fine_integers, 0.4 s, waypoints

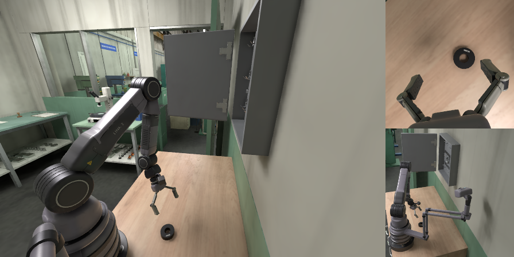R 263 -36 106, 8 -54 -84, -99 -15 1, 92. Camera 42 -431 607, 63 69 -35, 74 -67 0
26330,-3552,10608,20515,-17592,5986,9200

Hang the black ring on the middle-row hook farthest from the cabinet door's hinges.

23239,-3710,5832,20307,-18549,5186,9200
